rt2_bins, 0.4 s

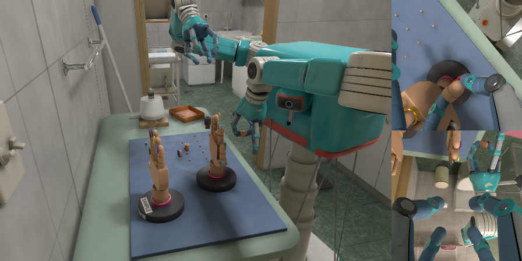R 399 -54 387, -1 71 -71, -71 50 50, 42, tips 0 -28 123, 28 0 123, 0 27 123, -28 0 123. L 321 55 170, 0 -33 -94, -99 15 -6, 20, tips 0 15 123, 84 0 118, 0 -19 124, -83 0 118. Base. Camera 767 699 526, -37 -83 -41, -91 41 -1

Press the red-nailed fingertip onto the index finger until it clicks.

0 128 128 128 128 128 128 170 128 128 128 128 128 128 128 128 128 128 128 128 133 118 150 115 152 180 245 128 128 128 128 128 128 128 128 128 128 128 128 128 128 128
